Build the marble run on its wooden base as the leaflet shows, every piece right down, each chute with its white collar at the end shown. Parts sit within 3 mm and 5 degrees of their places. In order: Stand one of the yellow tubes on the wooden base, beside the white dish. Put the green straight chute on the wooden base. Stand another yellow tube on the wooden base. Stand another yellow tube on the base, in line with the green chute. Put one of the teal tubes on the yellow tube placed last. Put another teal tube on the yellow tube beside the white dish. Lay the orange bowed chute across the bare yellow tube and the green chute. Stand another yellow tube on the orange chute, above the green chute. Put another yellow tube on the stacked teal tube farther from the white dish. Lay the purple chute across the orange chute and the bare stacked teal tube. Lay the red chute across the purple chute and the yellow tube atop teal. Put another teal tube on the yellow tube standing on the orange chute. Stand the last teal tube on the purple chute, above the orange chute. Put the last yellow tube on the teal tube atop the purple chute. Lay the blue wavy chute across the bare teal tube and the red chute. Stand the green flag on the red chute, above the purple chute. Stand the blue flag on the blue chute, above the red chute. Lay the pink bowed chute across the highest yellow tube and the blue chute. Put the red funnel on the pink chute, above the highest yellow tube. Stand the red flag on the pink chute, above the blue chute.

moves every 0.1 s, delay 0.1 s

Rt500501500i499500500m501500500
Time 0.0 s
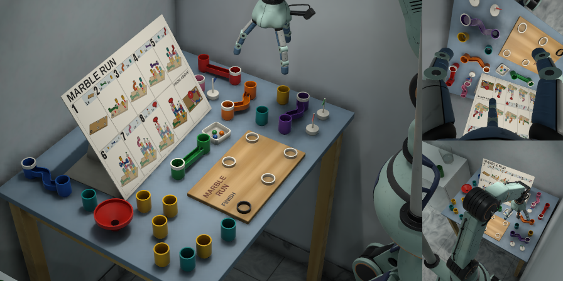C541 R534743613500600500440500420142t500418647i571541647m429541647e586629564

R502503504t500512500i490494500m510494500
R506508511
R510516521500502500500t500511500i491495500m509495500
R514523530500504500500t500507499i491495499m509495499
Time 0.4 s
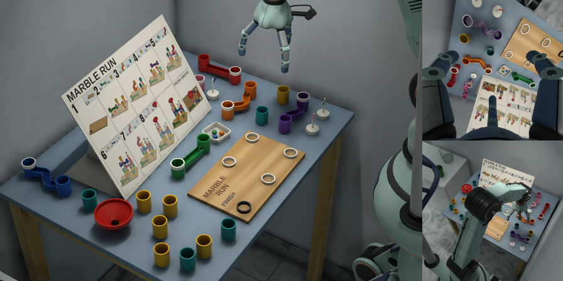C541 R536745616500600500440500420126t500429647i562535647m438535647e585630566

R517529536500505500500t500506500i491495500m509495500
R519532538501506500500t500505500i491495500m509495500
R518537536501507500500t500506500i490494500m510494500
R516541531501508500500t500507500i490494500m510494500
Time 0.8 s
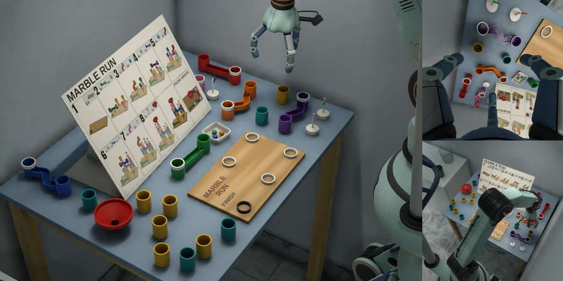C541 R543759632500600500433500425107t500436647i552530647m448530647e582637577

R512543523501506500500t500508500i490494500m510494500
R508543515501504500500t500508500i490494500m510494500
R504537508t500508500i490494500m510494500
R501525504501501501500t500508500i490494500m510494500
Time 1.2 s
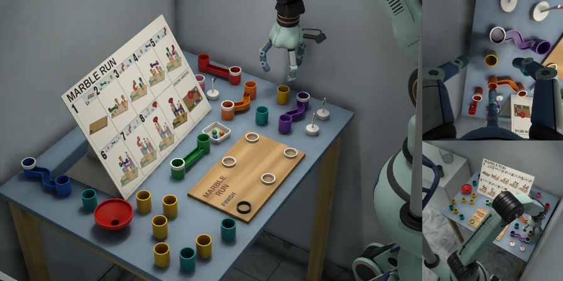C541 R548779641501600499428500431079t500447647i539522647m461522647e577650592

R501513501t500508500i489494500m511494500
R501505500t500511500i495497500m505497500
Rt500512500i495497500m505497500
Rt500512500
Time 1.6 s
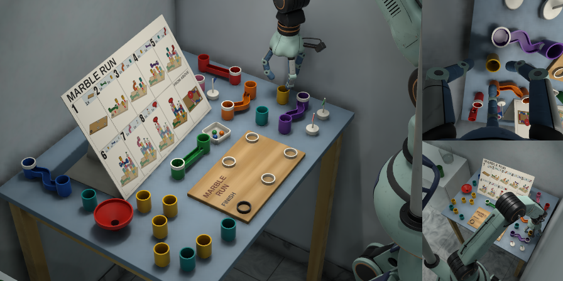C541 R548782642500600500427500431058t500459647i530517647m470517647e576652594

Rt500503499i493496498m507496498
Rt500513496i481489493m519489493
Rt500505499i494497498m506497498
Rt500513497i489494496m511494496
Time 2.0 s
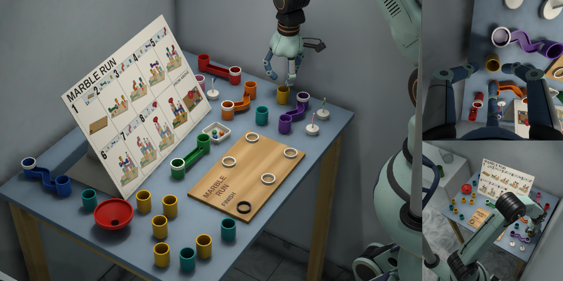C541 R548782642500600500427500431035t500468645i519511644m481511644e576652594

Rt500497502i511506504m489506504
R499504500
R499510499
R499515499i505503501m495503501
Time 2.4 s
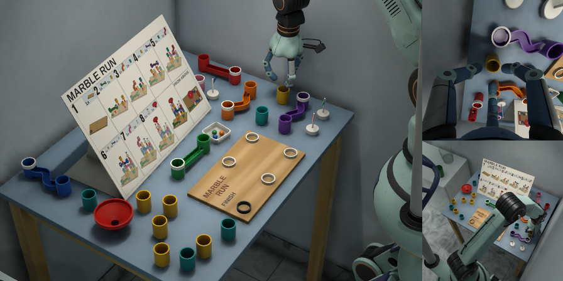C541 R548785641500600500427500431045t500468646i526515647m474515647e576654594

R500518500
R500518500
R500517500t500501500i499499500m501499500
R500513500t500511500i490494500m510494500
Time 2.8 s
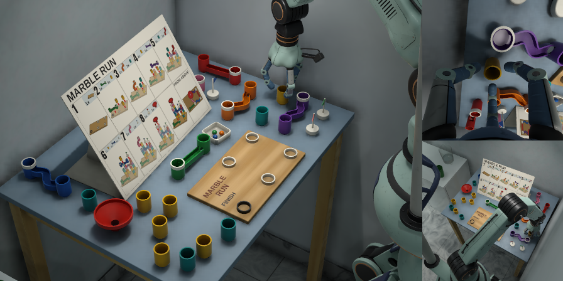C541 R548791641500600500427500431048t500468646i528516647m472516647e574657597

R500507500t500508498i489494496m511494496
Rt500504500i496498500m504498500
Rt500503500i498499500m502499500
Rt500513496i485491494m515492494
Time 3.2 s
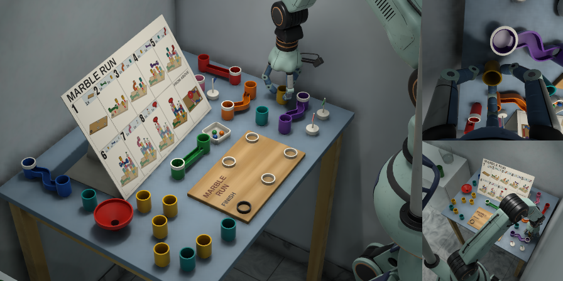C541 R548794641500600500427500431034t500474646i521512646m479512646e573660598

Rt500524488i470483481m530483481
R500501500t500529483i464479473m535480473
Rt500526485i467481476m532481477
R500500500t500525486i468482477m530482478
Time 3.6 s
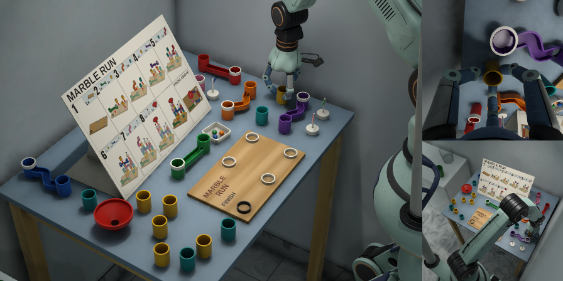C541 R548794641500600500427500431028t500478645i520511646m482511645e573660598

R500494500t500524487
R500486499i466482476m530480478
R496477493500499500500
R491469484500496500500
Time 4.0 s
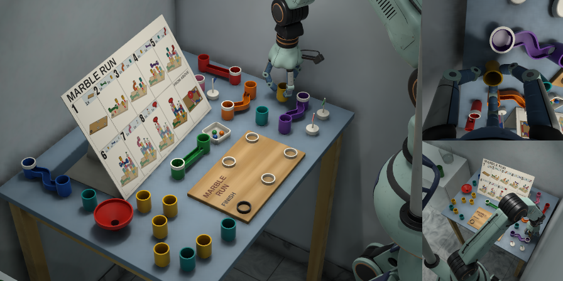C541 R548790641500600500427500431028t500478645i520511646m482512645e574658597

R485471473500493499500
R480478464500491499500
R477486458499488500500
R476491456499487500500
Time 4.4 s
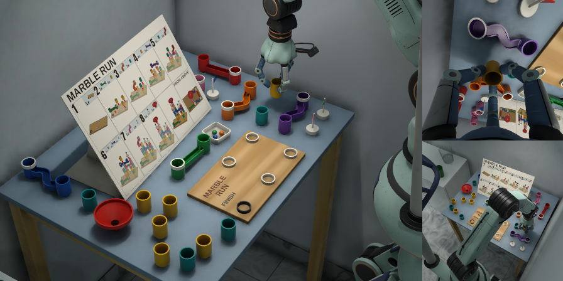C541 R539778625500600500438500421028t500478645i520511646m482511645e573646584

R475495455499487500500
R475499455499488500500
R477503458500491500500
R479507463500494500500
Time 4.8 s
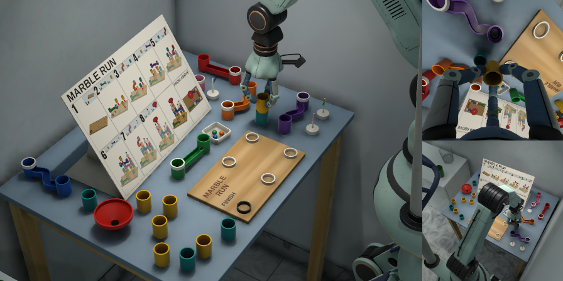C541 R530777608500600500452501412028t500478645i520511646m482511645e570644576

R484510472
R491511484499499501500
R497508494
Ri466483475m529480478
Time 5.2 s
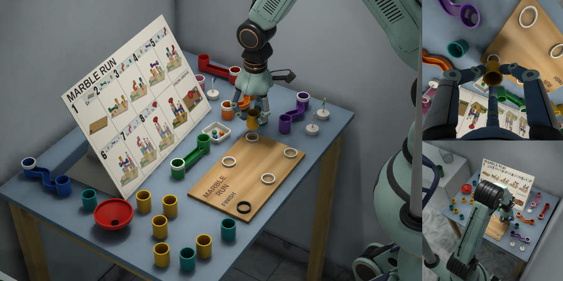C541 R525782597500600500455500411028t500478645i520511646m482511645e564645572

R500501500
hold
hold
R500501500t500526486i466482475m531480477
R500507500499500499500
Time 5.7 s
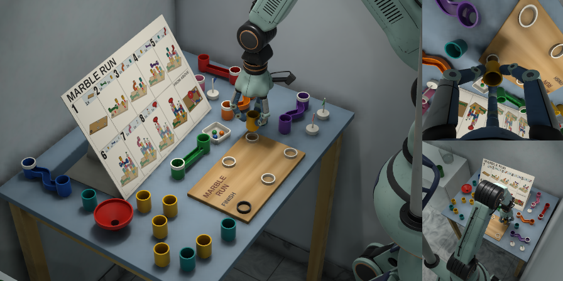C541 R525782597500600500455500411028t500478645i519511645m481511645e564646572

R499513500499500498500
R499514500
R500512500
R500510500
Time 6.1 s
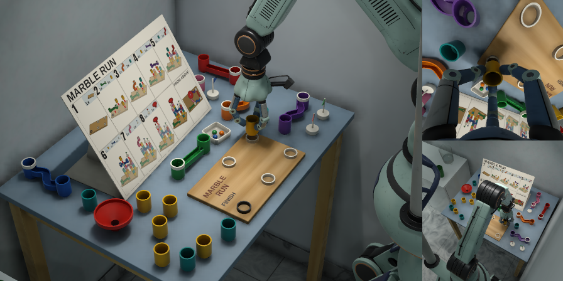C541 R524787597502600499455500411028t500478645i519511645m481511645e561649573

R500508500
R500506500
R500505500
R500504500
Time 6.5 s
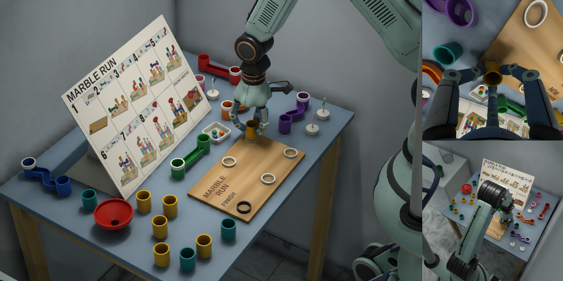C541 R524790597502600499455500411028t500478645i519511645m481511645e559651575

R500503500
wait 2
Rt500513494i481490490m517489491
R500501500t500501500i499500500m501500500
Rt500498500i502501500m498501500
R500501500t500496500i503502500m497502500
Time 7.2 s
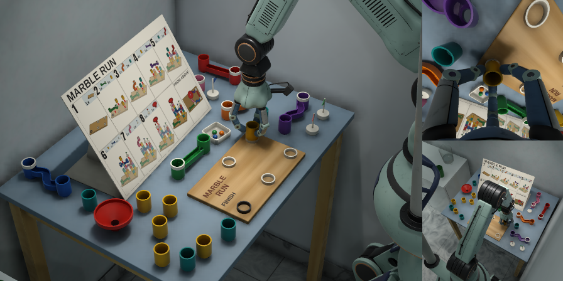C541 R524791597501600499455500411030t500477646i521512646m481512646e559652575

Rt500493500i506504500m493503500
R500499500t500491501i507504501m492504501
R500492500t500494501i505503501m494503501
R499484500
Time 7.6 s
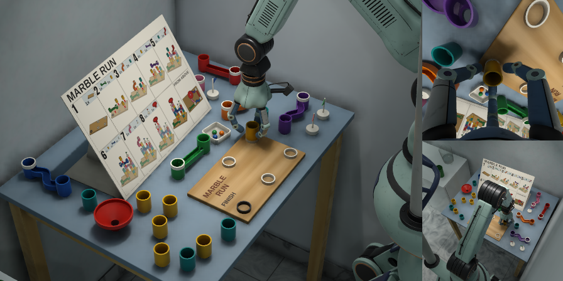C541 R524791597502600499455500411045t500469646i526515646m474515646e559652575

R493478498500498500500
R485475496500495500500
R472479493500490500500
R461486489500485500500i499500500
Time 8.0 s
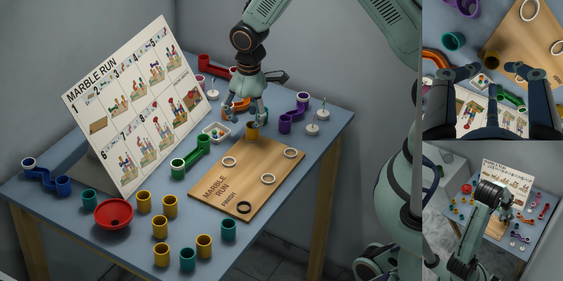C541 R517780595501600500463500407048t500468646i528516647m472516646e561647570

R455492488500482501500t500505499i493496498m506496498
R454496488500481501500t500502500i498499500m502499500
R460503490500486501500t500507498i492495497m508495497
R466508491500491501500t500499501i502501501m499501501
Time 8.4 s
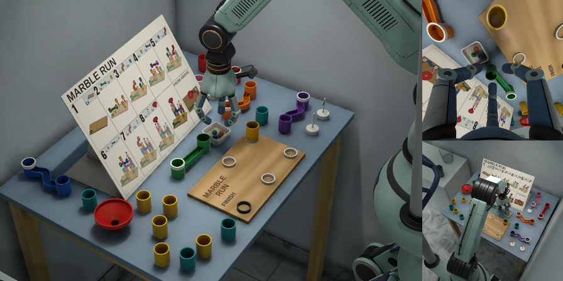C541 R500778591501600500485500401041t500471646i524514646m475514646e556651567

R478511494
R490511498t500497501
R497507499
hold
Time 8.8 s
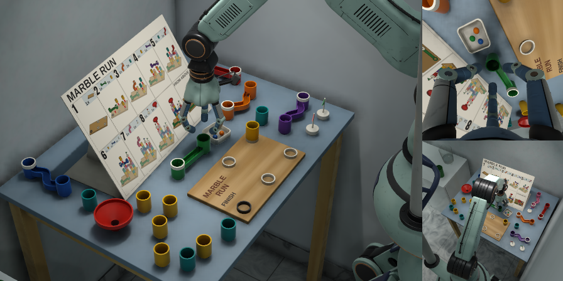C541 R492782588500600500491500400043t500470647i525515647m475515646e549658566

hold
hold
hold
R500506500
R501512500
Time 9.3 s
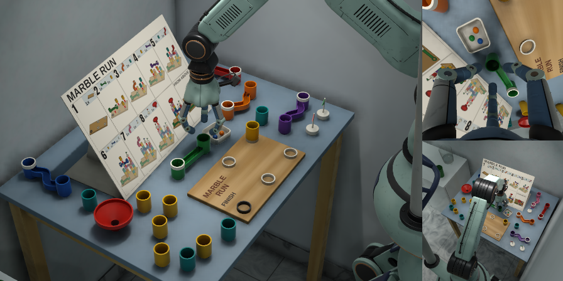C541 R492782588500600500491500400043t500470646i526515647m475515646e549657566

R501516500
R500518500
R500518500
R500515500t500505500i496497500m504498500
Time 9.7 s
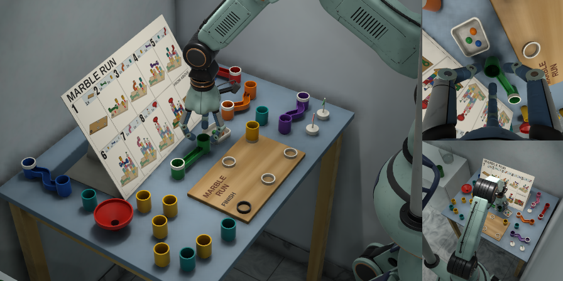C541 R493789588500600500491500400043t500470646i526515647m475515646e547661567

R500510500
R500505500i495497500m504498500
Rt500505500i495498500m504498500
Rt500505500i496498500m504498500
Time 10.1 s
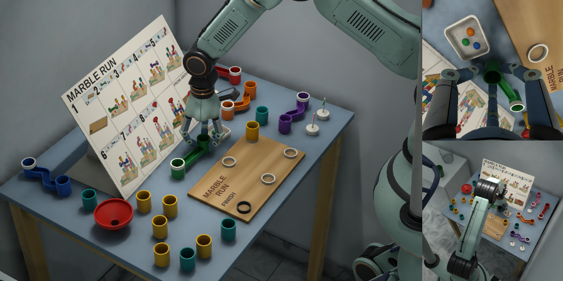C541 R493794588500600500491500400034t500475646i522512647m478513646e545664568

Rt500505498i493496497m506496497
Rt500516493i479488488m520488489
Rt500523487i470482479m529483480
Rt500521489i473484482m527485483
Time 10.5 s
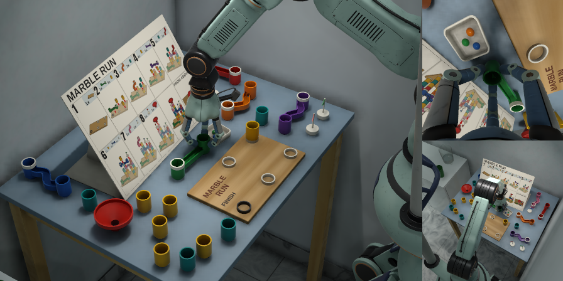C541 R493794588500600500491500400028t500478646i519511646m481511646e545664568

R500499500
R501492498t500521489i473484482m527484483
R502484494500504500500t500522489i472483481m528484482
R507481484500516500500t500522488i471483480m528483481
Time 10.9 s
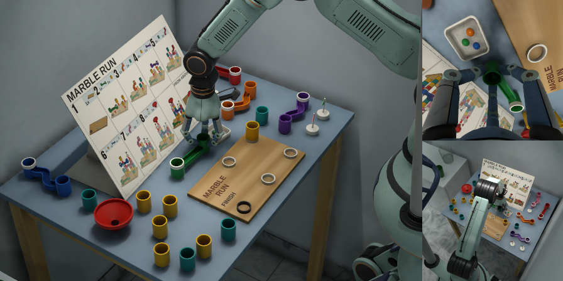C541 R493792588500600500491500400027t500478645i518511646m481511645e546663568

R511482474500528500500
R512485471500537500500
R511490474499541500500
R510493477499543500500
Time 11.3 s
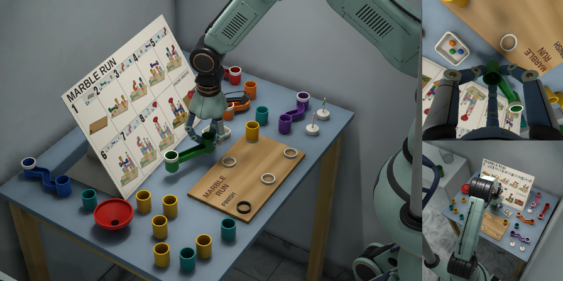C541 R497785578500600501454500411027t500479645i518511646m481511645e550655562

R509494479499543500500t500522488m530483480
R509495480499544500500
R508496481499544499500
R508496481499545499500
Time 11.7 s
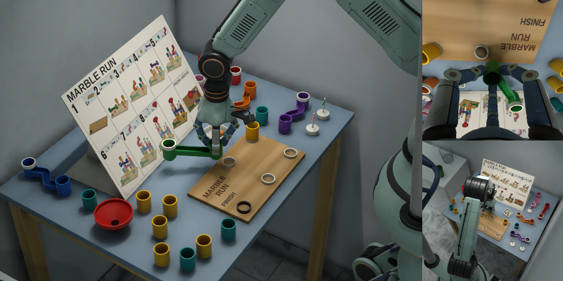C541 R501782569499600500410499457027t500479645i518511646m481511645e553649557

R507496482500544500500
R508497482500543500500i471482479
R508497481499544500500
R508496482499543500500
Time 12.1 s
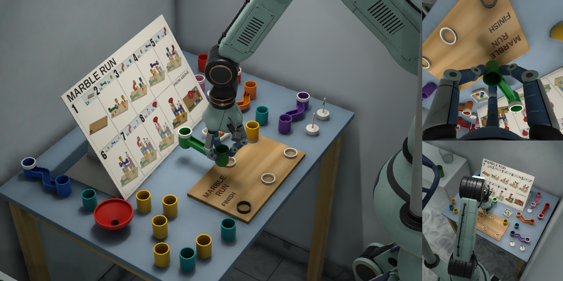C541 R505781561500600500403500523027t500479645i518511646m481511645e555646553

R508497481500543500500
R508497480500543500500
R509497478499544500500
R511498476499544500500
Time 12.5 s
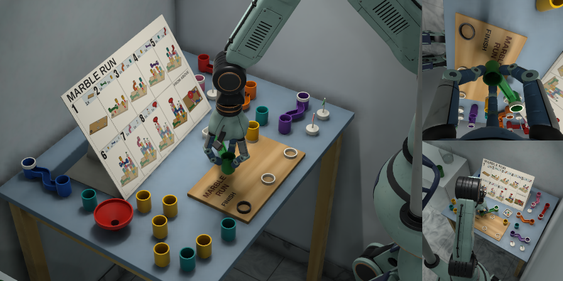C541 R509779551500600500444500583027t500479645i518511646m481511645e557643548

R512498472500543500500
R513500468500537500500
R514503467499529500500
R511507476499516500500
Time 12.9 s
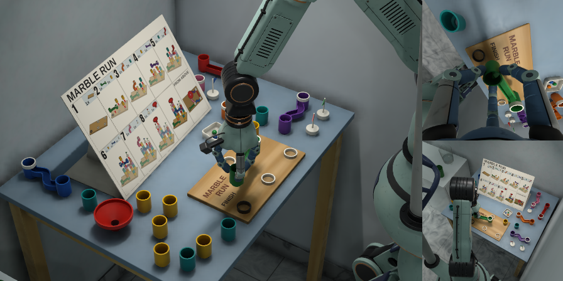C541 R514778540500600500494499600027t500479645i518511646m481511645e559641544

R506509486
R502507495500501499500
R500502499
R500500500
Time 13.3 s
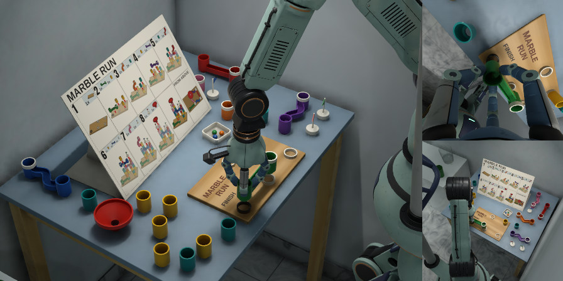C541 R517782533500600500509500600027t500479645i518511646m481511645e557642540

hold
hold
R500507501
R501514501501499500500
R501515500
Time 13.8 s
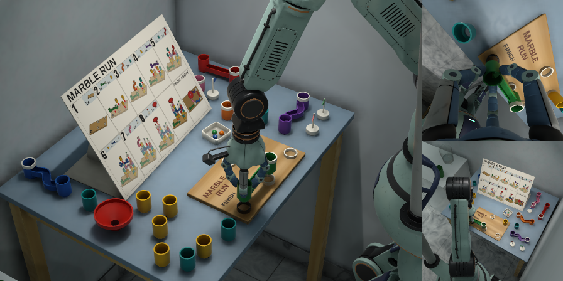C541 R517783533500600500509500600027t500479645i518511646m481511645e556643540

R500512500
R500510500
R500508500
R500506500
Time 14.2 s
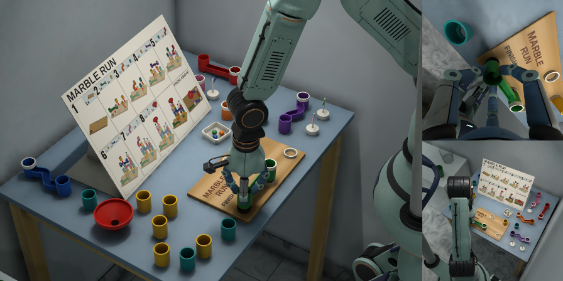C541 R517788533500600501508499600027t500479645i518511646m481511645e552646540

R500505500
R500504500
R500503500
hold
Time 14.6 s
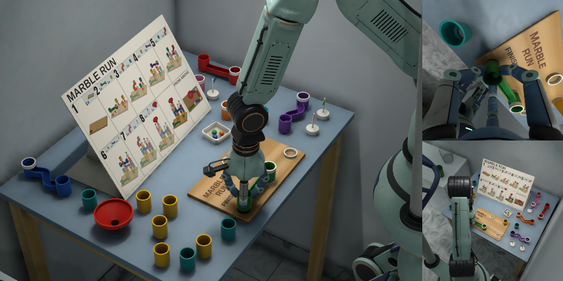C541 R517791533500600501508499600027t500479645i518511645m481511645e551648540

Rt500523488i470481479m530484479
Rm531483479
hold
Rt500518491i476485485m524487486
R500501500t500506497i491495496m509495496
R500500500t500499500i501500500m499500500
Rt500497500i502502500m498502500
Rt500496500i504502500m496502500
Rt500491500i508505500m493504500
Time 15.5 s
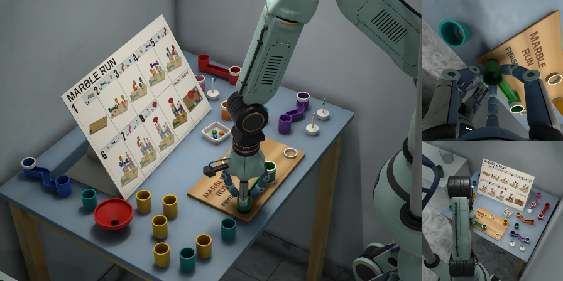C541 R517791533500600501508499600033t500475645i521512646m479513645e551648540

R500499500t500492501i508505501m493504501
R500492500t500495501i506503501m495502501
R499484499i502501501
R492479493500499500500
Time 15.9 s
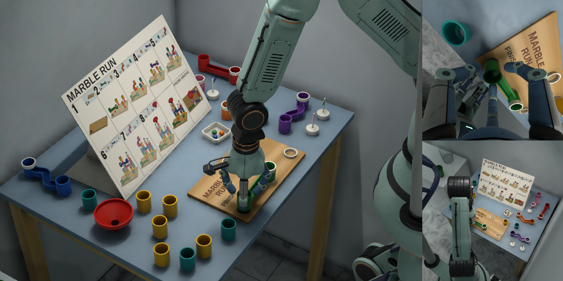C541 R517788533500600501508499600048t500468646i528516647m473516646e552647540

R483479486500498500500
R472483477500495499500
R465488471500491499500
R461492469500489500500
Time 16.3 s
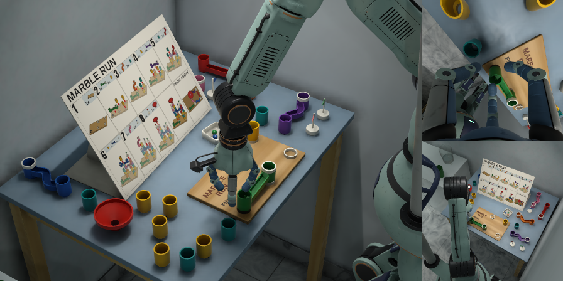C541 R506780524501600501500499600048t500468646i528516647m472516646e554645535

R461494468499487501500
R461496468499487501500
R460498468499487500500
R460500469499488500500
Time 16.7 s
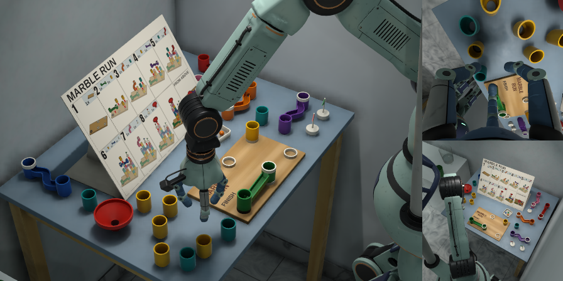C541 R489778510501600501481499598048t500468646i528516647m472516646e547653527

R461502469499489501500
R465505471499492501500
R470508476500496501500
R480510485
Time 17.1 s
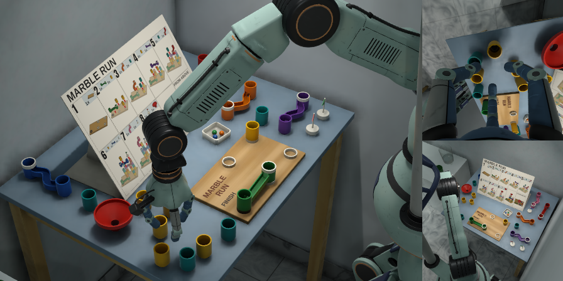C541 R475779498501600500469500595048t500468646i528516647m472516646e541662521

R490510492
R496506497
hold
hold
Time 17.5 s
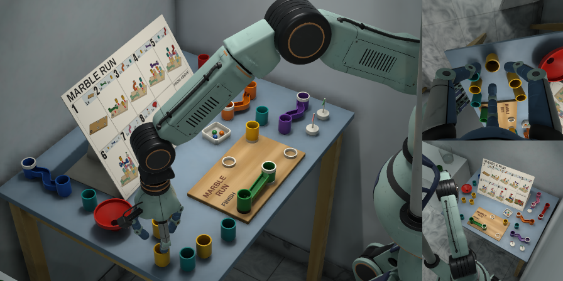C541 R471782495500600500469500595048t500468646i528516647m472516646e538669518

hold
hold
R500507500
R500513500
R500517501
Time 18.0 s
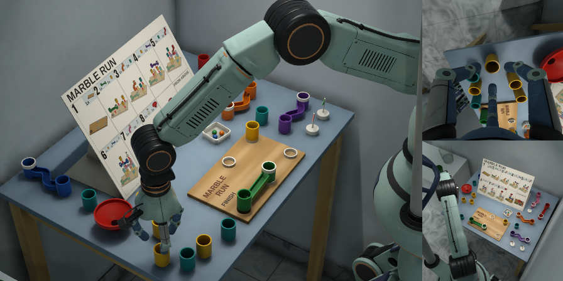C541 R471785495500600500469500595048t500468646i528516647m472516646e537669518

R500519501
R501519500
R500515500t500505500i494496499m505498500
R500510500t500504499i496497498m503498499
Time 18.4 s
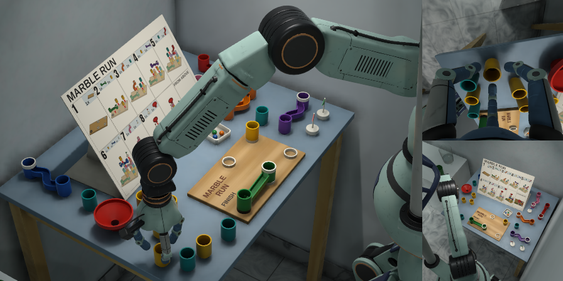C541 R471792495500600500469500595048t500468646i528516647m472516646e535674517

R500506500t500512496i483490493m516491494
Rt500504500i496498500m504498500
hold
Rt500504499i495497498m506497498
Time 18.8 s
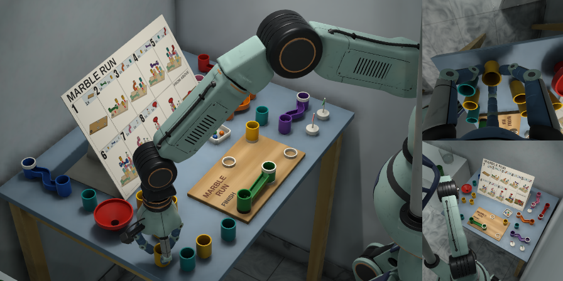C541 R471794495500600500469500595032t500475645i520511645m479512645e534676517

Rt500516493i479488488m521488488
Rt500526485i468481476m533481476
Rt500526485i468482477
R500498500
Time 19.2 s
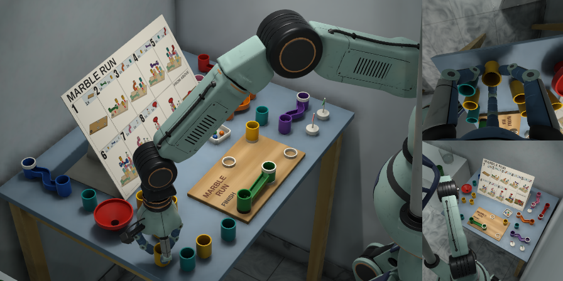C541 R471794495500600500469500595027t500477645i518510644m482511644e534676517

R500491501t500525486i469483478
R502483503500499500500
R507475513
R513473525500498500500
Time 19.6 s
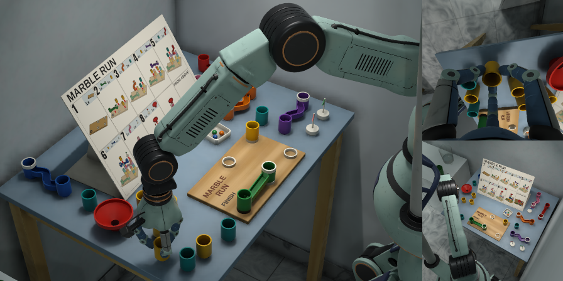C541 R472789496500600500468500595027t500478644i518510644m482511644e536673518

R518476536500496500500
R521482542500495499500
R522488545500494499500
R523492546500493499500
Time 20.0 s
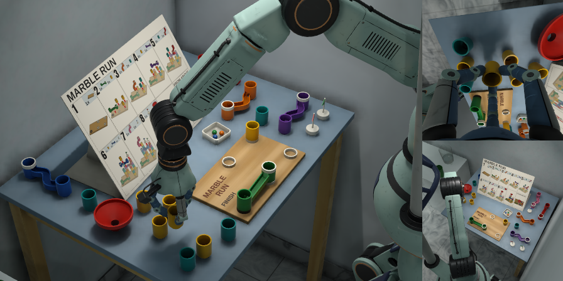C541 R480780512499600500462500593027t500478644i518510644m482511644e542660527

R524494547500492499500
R524495547501492500500
R523497547501492500500
R523498547501491499500
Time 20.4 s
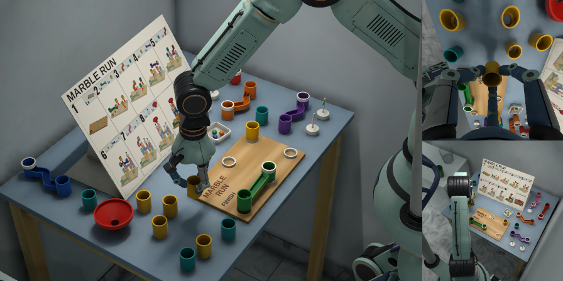C541 R490777533499600500452500588027t500478644i518510644m482511644e548651538

R523499546500492499500
R523500546500493500500
R524501547501494500500
R524503546501495499500
